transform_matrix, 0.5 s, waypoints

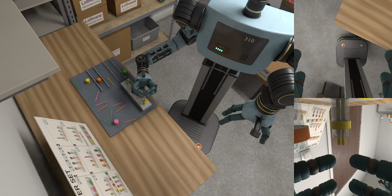R 348 -274 116, 85 53 0, -53 85 0, 15, tips 19 -15 109, 19 15 109, -19 15 109, -19 -15 109. L 434 127 370, 0 0 -100, 0 -100 0, 112, tips 19 66 131, 19 -66 131, -19 -66 131, -19 66 131. Base. Camera 830 -38 965, -48 -22 -85, -48 88 4
right matrix: 0.002 -0.532 0.847 0.348 0.001 0.847 0.532 -0.274 -1.000 0.000 0.002 0.116; gripper: 0.015; thumb: 0.019 -0.015 0.109; index: 0.019 0.015 0.109; middle: -0.019 0.015 0.109; ring: -0.019 -0.015 0.109
left matrix: 1.000 0.001 -0.002 0.434 0.001 -1.000 0.000 0.127 -0.002 0.000 -1.000 0.370; gripper: 0.112; thumb: 0.019 0.066 0.131; index: 0.019 -0.066 0.131; middle: -0.019 -0.066 0.131; ring: -0.019 0.066 0.131
base: 0.000 0.000 0.000

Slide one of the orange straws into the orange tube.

right matrix: -0.190 -0.532 0.825 0.359 -0.114 0.847 0.519 -0.281 -0.975 0.005 -0.222 0.128; thumb: 0.019 -0.016 0.109; index: 0.019 0.016 0.109
